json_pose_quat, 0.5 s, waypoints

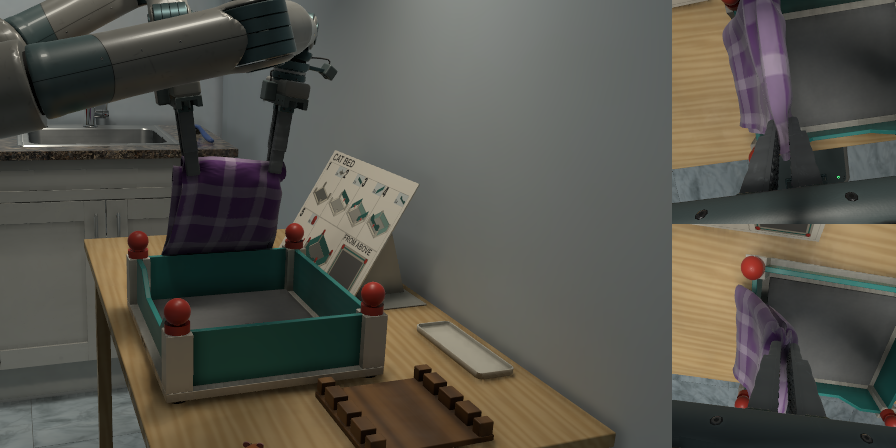R 619 43 298, -14 0 -99, 1 -100 0, 9. L 460 42 298, 14 0 -99, 0 -100 0, 11. Base. Camera 164 -1356 565, 38 89 -25, 93 -38 5
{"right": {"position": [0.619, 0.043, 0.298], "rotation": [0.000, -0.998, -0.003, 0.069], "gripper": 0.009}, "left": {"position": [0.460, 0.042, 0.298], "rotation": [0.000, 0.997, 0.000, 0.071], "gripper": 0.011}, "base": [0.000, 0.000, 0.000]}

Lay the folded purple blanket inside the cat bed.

{"right": {"position": [0.619, -0.107, 0.144], "rotation": [0.002, -0.998, -0.002, 0.070], "gripper": 0.005}, "left": {"position": [0.460, -0.107, 0.143], "rotation": [-0.001, 0.998, 0.001, 0.070], "gripper": 0.005}}
